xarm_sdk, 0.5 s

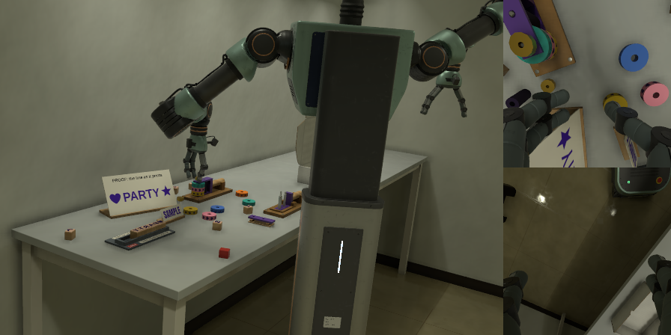R 447 -462 1158, 0 0 -100, 0 100 0, 126, tips 0 -75 146, 12 74 147, -12 74 147. L 369 418 875, 0 1 -100, -83 -56 -1, 38, tips 0 28 145, 12 -27 147, -12 -27 146. Base. Camera -1509 324 1346, 97 -5 -22, -4 -100 8
right.set_servo_cartesian([446.8, -461.6, 1157.9, -180.0, 0.0, -180.0])
right.set_gripper_position(850)
right.move_thumb(0.0, -74.9, 145.6)
right.move_index(11.5, 73.7, 146.7)
right.move_middle(-11.5, 73.7, 146.7)
left.set_servo_cartesian([368.7, 417.7, 874.9, -179.6, 0.4, -55.9])
left.set_gripper_position(253)
left.move_thumb(0.0, 27.8, 145.5)
left.move_index(11.5, -27.2, 147.0)
left.move_middle(-11.5, -26.7, 146.4)
base.move(0.0, 0.0, 0.0)

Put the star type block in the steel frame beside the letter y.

right.set_servo_cartesian([447.2, -461.6, 1157.7, -180.0, 0.0, -180.0])
right.move_index(11.5, 73.6, 146.8)
right.move_middle(-11.5, 73.6, 146.8)
left.set_servo_cartesian([483.3, 482.4, 858.3, -178.6, 3.1, -76.0])
left.set_gripper_position(256)
left.move_thumb(0.0, 28.0, 145.5)
left.move_index(11.5, -28.1, 147.3)
left.move_middle(-11.5, -26.8, 146.4)
